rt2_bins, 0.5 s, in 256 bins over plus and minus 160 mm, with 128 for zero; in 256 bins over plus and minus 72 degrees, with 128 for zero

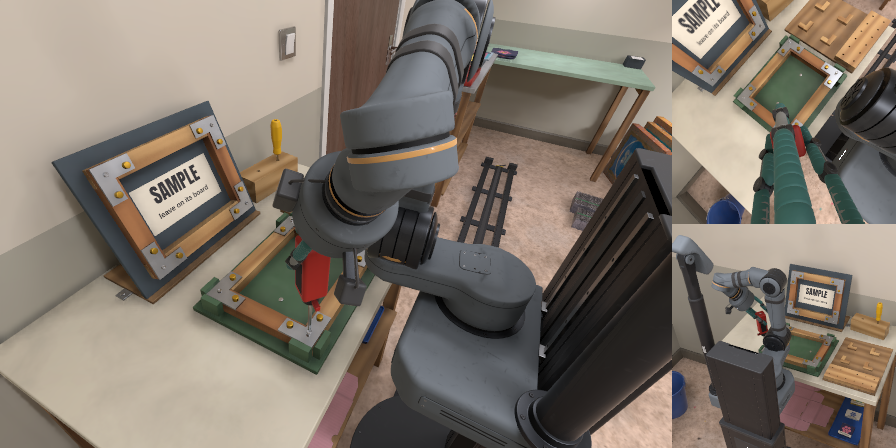R 318 148 228, 45 -34 -83, -21 -94 27, 49. Base. Camera 124 487 582, 32 -72 -62, -89 -46 7

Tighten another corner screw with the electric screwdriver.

0 128 128 127 128 128 128 176 128 128 128
